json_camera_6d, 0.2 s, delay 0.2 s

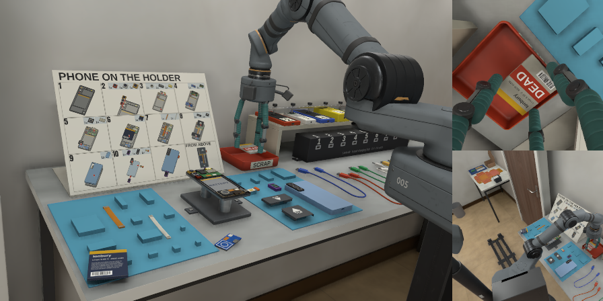R 76 -18 1168, -9 95 30, 56 30 -78, 70. Base. Camera 390, 10 -95 -30
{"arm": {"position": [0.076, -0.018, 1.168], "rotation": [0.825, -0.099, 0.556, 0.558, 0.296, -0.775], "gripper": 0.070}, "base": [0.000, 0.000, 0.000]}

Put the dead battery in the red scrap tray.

{"arm": {"position": [0.055, -0.030, 1.217], "rotation": [0.825, -0.095, 0.557, 0.557, 0.308, -0.772], "gripper": 0.061}, "base": [0.000, 0.000, 0.000]}
